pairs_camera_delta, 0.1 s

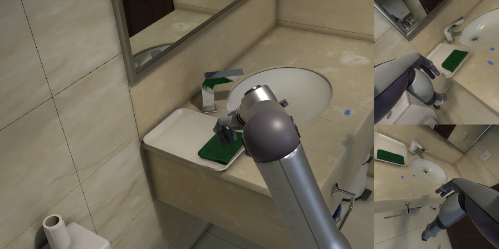R 572 -53 1264, 10 81 58, -27 -54 80, 106, tips 16 -12 136, 28 115 137, 6 116 138, -18 116 134. L 147 56 1308, 12 77 63, 55 47 -69, 54, tips 17 -16 137, 26 -86 138, 6 -86 138, -15 -86 134. Camera 1814, -10 -81 -58

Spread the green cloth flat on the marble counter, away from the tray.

R: position x=+23 y=+1 z=-5 rotation rx=-0.2 ry=+2.1 rz=+1.4 | L: position x=-11 y=-10 z=+52 rotation rx=+1.7 ry=-3.1 rz=-2.9 grip=-7 thumb thumb_x=+0 thumb_y=-2 thumb_z=+0 index index_x=-1 index_y=+6 index_z=+0 middle middle_x=+0 middle_y=+5 middle_z=+0 ring ring_x=+0 ring_y=+4 ring_z=+0
